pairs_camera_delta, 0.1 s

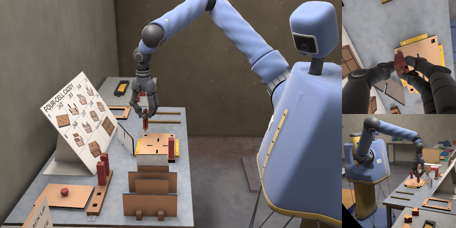R -120 0 1281, -1 91 42, 92 17 -35, 7, tips 0 -16 176, 15 20 179, -15 7 174. Base. Camera 671, 1 -91 -42

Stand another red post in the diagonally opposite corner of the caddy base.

position x=+0 y=+10 z=+5 rotation rx=+0.1 ry=+0.0 rz=+0.1 grip=-7 thumb thumb_x=+0 thumb_y=+11 thumb_z=-4 index index_x=+0 index_y=-20 index_z=-8 middle middle_x=+0 middle_y=-1 middle_z=+0 | base forward=+0 left=+0 turn_left=+0.0
